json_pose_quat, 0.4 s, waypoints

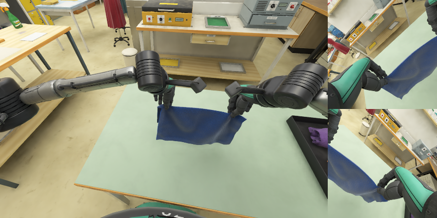R 425 -171 1032, 0 0 -100, 99 10 0, 0, tips 16 38 125, 22 52 126, 8 51 126, -13 47 122, -28 48 110. L 430 51 1032, 0 1 -100, -99 13 1, 0, tips 16 -37 125, 22 -53 126, 5 -52 126, -12 -47 122, -27 -49 109. Base. Head 9 46. Camera 100 12 1383, 65 10 -75, 15 -99 -1
{"right": {"position": [0.425, -0.171, 1.032], "rotation": [0.002, 0.669, 0.743, -0.002], "gripper": 0.000, "thumb": [0.016, 0.038, 0.125], "index": [0.022, 0.052, 0.126], "middle": [0.008, 0.051, 0.126], "ring": [-0.013, 0.047, 0.122], "little": [-0.028, 0.048, 0.110]}, "left": {"position": [0.430, 0.051, 1.032], "rotation": [0.001, -0.661, 0.750, 0.004], "gripper": 0.000, "thumb": [0.016, -0.037, 0.125], "index": [0.022, -0.053, 0.126], "middle": [0.005, -0.052, 0.126], "ring": [-0.012, -0.047, 0.122], "little": [-0.027, -0.049, 0.109]}, "base": [0.000, 0.000, 0.000], "head": [0.150, 0.800]}

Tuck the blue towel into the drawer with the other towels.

{"right": {"position": [0.426, -0.171, 1.032], "rotation": [0.001, 0.670, 0.742, -0.002], "thumb": [0.020, 0.078, 0.102], "index": [0.019, 0.029, 0.114], "middle": [0.005, 0.038, 0.119]}, "left": {"rotation": [0.000, -0.661, 0.750, 0.005], "thumb": [0.021, -0.078, 0.101], "index": [0.018, -0.028, 0.114], "middle": [0.005, -0.040, 0.119]}}
